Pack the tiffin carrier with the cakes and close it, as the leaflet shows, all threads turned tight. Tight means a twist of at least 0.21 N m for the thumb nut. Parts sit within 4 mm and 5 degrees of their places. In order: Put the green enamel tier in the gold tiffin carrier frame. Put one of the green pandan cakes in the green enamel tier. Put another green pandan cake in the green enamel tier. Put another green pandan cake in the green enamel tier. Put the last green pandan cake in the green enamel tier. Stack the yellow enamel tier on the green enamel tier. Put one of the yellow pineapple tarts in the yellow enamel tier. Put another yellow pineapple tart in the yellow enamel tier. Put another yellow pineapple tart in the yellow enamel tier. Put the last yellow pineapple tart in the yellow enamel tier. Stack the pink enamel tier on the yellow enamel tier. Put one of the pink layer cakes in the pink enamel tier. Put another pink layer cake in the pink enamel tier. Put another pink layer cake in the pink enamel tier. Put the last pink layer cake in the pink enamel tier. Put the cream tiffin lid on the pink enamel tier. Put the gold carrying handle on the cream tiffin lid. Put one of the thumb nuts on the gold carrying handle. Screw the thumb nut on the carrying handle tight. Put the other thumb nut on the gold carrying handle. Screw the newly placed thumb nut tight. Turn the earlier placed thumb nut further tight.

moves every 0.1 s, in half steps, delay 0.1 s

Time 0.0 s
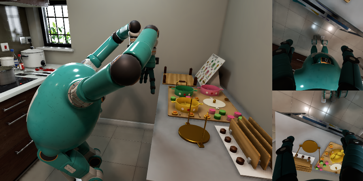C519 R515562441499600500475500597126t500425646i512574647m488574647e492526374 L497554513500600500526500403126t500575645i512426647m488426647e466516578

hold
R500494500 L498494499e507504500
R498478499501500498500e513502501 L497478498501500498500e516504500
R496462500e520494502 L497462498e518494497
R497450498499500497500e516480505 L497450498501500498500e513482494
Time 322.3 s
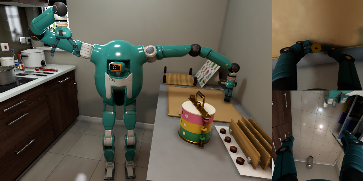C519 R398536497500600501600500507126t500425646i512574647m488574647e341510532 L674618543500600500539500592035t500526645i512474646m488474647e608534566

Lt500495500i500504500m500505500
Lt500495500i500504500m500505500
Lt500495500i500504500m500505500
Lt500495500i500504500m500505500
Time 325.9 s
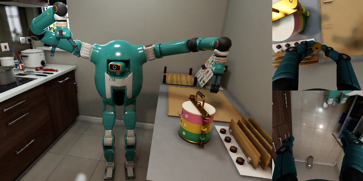C519 R398537497500600501600500507126t500425646i512574647m488574647e341510532 L606571463500600500533500594017t500517645i512485646m488482646e597522537

hold
hold
hold
hold
B504499500
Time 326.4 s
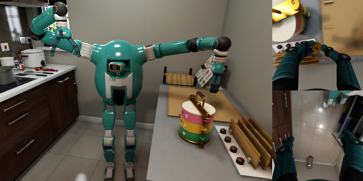C519 R398536497500600501600500508126t500425646i512574647m488574647e341510532 L606571463500600500533500594017t500517645i512485646m488482646e597522536

B515495500
L499500497 B530490500
B543487499
B550485499
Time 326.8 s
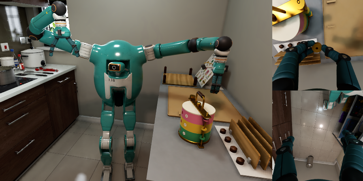C519 R397536492500600500600500507126t500425646i512574647m488574647e339510526 L604570458500600499533501594017t500517645i512485646m488482646e595522530

Lt500491497i500509497m500508497 B549485499
B541488500
B529492500
Li500508497 B513496500
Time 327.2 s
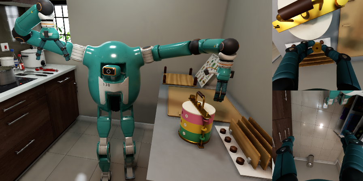C519 R392537468500600501600499507126t500425646i512574647m488574647e335510505 L599571434500600500533500594018t500518645i512485646m488482646e590522508

hold
hold
hold
hold
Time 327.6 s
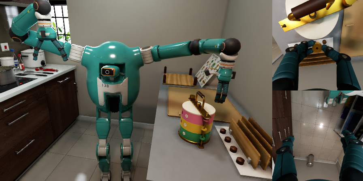C519 R391536466500600501600500507126t500425646i512574647m488574647e334510502 L598571432500600500533500594018t500518645i512485646m488482646e590522505

hold
hold
hold
hold
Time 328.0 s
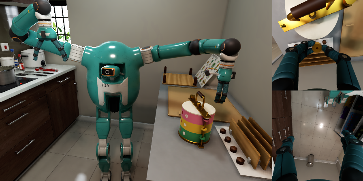C519 R391537466500600501600500507126t500425646i512574647m488574647e334510502 L598571431500600500533500594018t500518645i512485646m488482646e590522505

hold
L487498483
L473496467
L459492452
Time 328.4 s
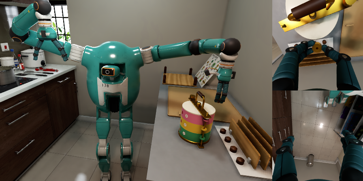C519 R391536466500600501600500507126t500425646i512574647m488574647e334510502 L597571430500600500533500594018t500518645i512485646m488482646e589522504

L449490441
L447492437
L451494442
L463504457
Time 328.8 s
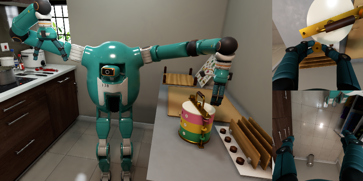C519 R391536466500600501600500507126t500425646i512574647m488574647e334510502 L587569419499600500533500594018t500518645i512485646m488482646e581523492

L479512473498500499500t500488496i500509497m500509497
L491510488t500490496i500508497m500508497
hold
hold
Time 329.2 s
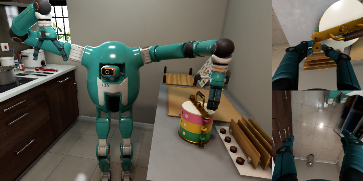C519 R391536466500600501600500507126t500425646i512574647m488574647e334510502 L581571412500600500533500594017t500518645i512485646m488482646e576524485

hold
L490506501
L481510500
L484512500
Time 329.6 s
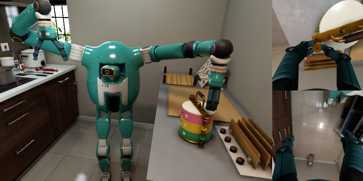C519 R391536466500600501600500507126t500425646i512574647m488574647e334510502 L580572412500600500534500594018t500518645i512485646m488482646e576524486

L493512500500498500500
L497508501
hold
hold
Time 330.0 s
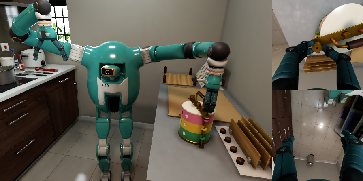C519 R391536466500600501600500507126t500425646i512574647m488574647e334510502 L578574412500600500533500595018t500518645i512485646m488482646e577525486

L500502500
L500506500
L500508500503502499500
L500508500
L501508498500500500500t500488496i500509497m500509497
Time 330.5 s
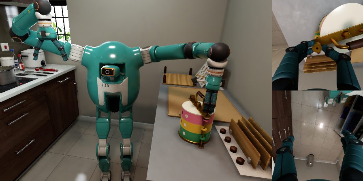C519 R391536466500600501600500507126t500425646i512574647m488574647e334510502 L578574412500600501533499594017t500518645i512485646m488482645e576525486

Lt500487495i500510496m500510497
Lt500485494i500511495m500511496
Lt500488495i500510496m500509497
Lt500490497i500508498m500507498
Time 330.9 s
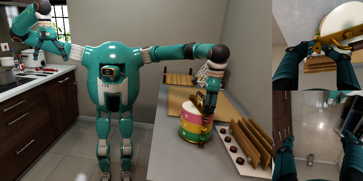C519 R391537466500600501600500507126t500425646i512574647m488574647e334510502 L578576412500600500533500594017t500518645i512485646m488482645e576526485

hold
L499498502
L499498502i500508497
hold
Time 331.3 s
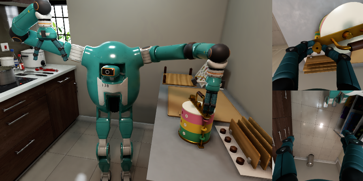C519 R391536466500600501600500507126t500425646i512574647m488574647e334510502 L578575412500600500533500594018t500518646i512485647m488482646e576525486

hold
L500502500
L500508500t500489496i500509496m500509497
L498512499t500490496m500508497
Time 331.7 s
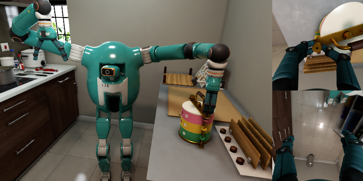C519 R391536466500600501600500507126t500425646i512574647m488574647e334510502 L578576412500600500533500594018t500518646i512485647m488482646e577525486

L498510499i500508497
L498506499
hold
Lt500489496i500508497m500509497
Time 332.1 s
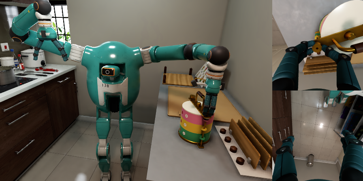C519 R391536466500600501600500507126t500425646i512574647m488574647e334510502 L578577412500600500533500594017t500518645i512485646m488482646e577526485

Lt500487495i500510496m500510497
L497500501500506500500t500485494i500512496m500512496
L497500501500540500500
L497500501500578500500i500511496
L497500501502594501500
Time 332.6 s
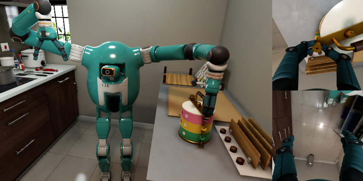C519 R391536466500600501600500507126t500425646i512574647m488574647e334510502 L578577412500600500545500589017t500518645i512485646m488482646e577526485

L497500501502598501500
L497500501500598500500
L497498501500600500500
L496498500502598501500
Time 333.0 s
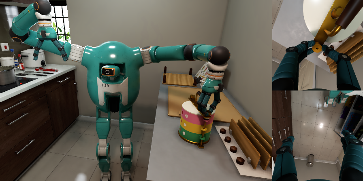C519 R391536466500600501600500507126t500425646i512574647m488574647e334510502 L579577412500600500592500538017t500518645i512486646m488483645e577527485

L496500500502598501500
L495500501500600500500
L496498502500600500500
L497498501500598500500
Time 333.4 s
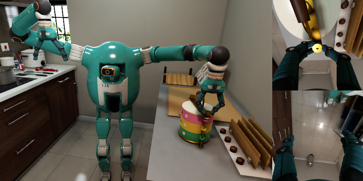C519 R391536466500600501600500507126t500425646i512574647m488574647e334510502 L579577411500600500594500466017t500518645i512486646m488483645e577528485

L497500501502592501500
L496498502502558501500
L498498503500522500500
hold
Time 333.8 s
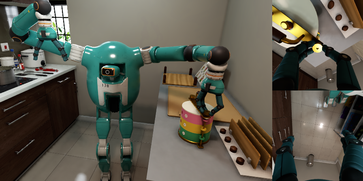C519 R391536466500600501600500507126t500425646i512574647m488574647e334510502 L578577411500600501558500419017t500519646i512486646m488483645e577528485

hold
L499498502500496500500t500488495i500508497m500507497
L499498502500490500500t500496499i500503499m500503499
L499498502500480500500t500501500i500499500m500499500
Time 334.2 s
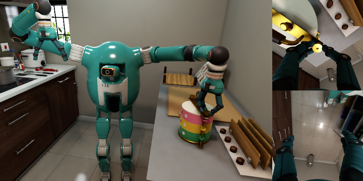C519 R391536466500600501600500507126t500425646i512574647m488574647e334510502 L578577411500600500558500418017t500519645i512486646m488483645e577528485

L499498502500464500500t500502500i500498500m500498500
L500498500500434500500t500503500i500496500m500497500
L500498500500408500500t500503500i500495500m500496500e497490501
L500500500500396500500t500503499i500492500
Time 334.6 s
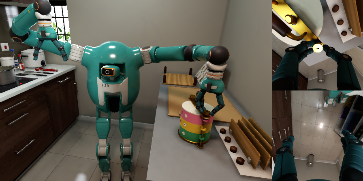C519 R391536466500600501600500507126t500425646i512574647m488574647e334510502 L578577412501600500579500439022t500522646i512484646m488481646e577528485

L500500500500394500500
L500500500500394500500t500501500i500496500m500498501
L500500500498394499500
L500500500498394499500
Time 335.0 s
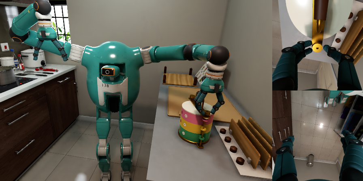C519 R391536466500600501600500507126t500425646i512574647m488574647e334510502 L578577411500600501599500514030t500525645i512477646m488478646e576527485

L500500500500392500500
L500500500499392502500
L500500500500402500500
L502500501500440500500
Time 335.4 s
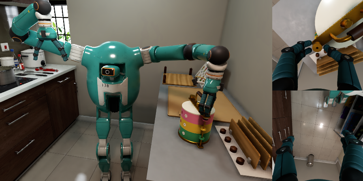C519 R391536466500600501600500507126t500425646i512574647m488574647e334510502 L578577411500600501558500582031t500525646i512477646m488477647e576526485

L500500500500478500500
hold
hold
hold
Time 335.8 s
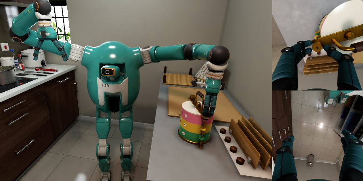C519 R391536466500600501600500507126t500425646i512574647m488574647e334510502 L578577412500600501534499594031t500525646i512477646m488477647e576526485

hold
hold
L501502498
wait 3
Lt500495500i500504500m500504500
Lt500494500m500505500
